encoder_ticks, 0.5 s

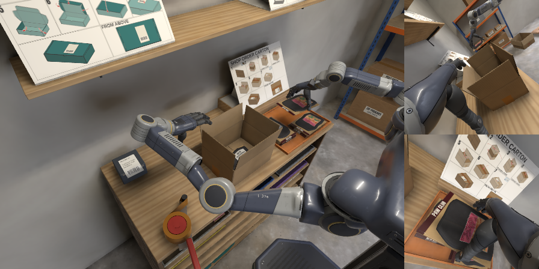R joints 71 86 -82 100 69 -69 39, 518 -329 212, -4 6 -100, 99 -14 -5, 96, tips 16 -19 120, 21 112 121, 4 111 123, -12 110 120, -28 104 102. L joints 36 85 -51 27 114 -108 -87, 587 269 283, 0 -37 -93, 0 93 -37, 96, tips 15 36 106, 21 -129 107, 4 -130 108, -12 -131 104, -31 -125 83. Torso joints 601. Base. Camera 74 647 932, 55 -45 -70, -63 -78 0
2858,3031,1114,3185,2838,1259,2497,96,16,-19,120,21,112,121,4,111,123,-12,110,120,-28,104,102,2454,3012,1462,2360,3340,819,1058,96,15,36,106,21,-129,107,4,-130,108,-12,-131,104,-31,-125,83,601,0,0,2048

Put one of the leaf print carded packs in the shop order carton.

2520,3154,1158,3024,2914,1138,2614,96,13,-9,122,21,98,126,4,104,125,-12,107,121,-28,104,103,2455,3013,1467,2363,3338,817,1062,96,15,36,106,21,-129,107,4,-131,108,-13,-132,105,-31,-125,83,599,0,0,2048
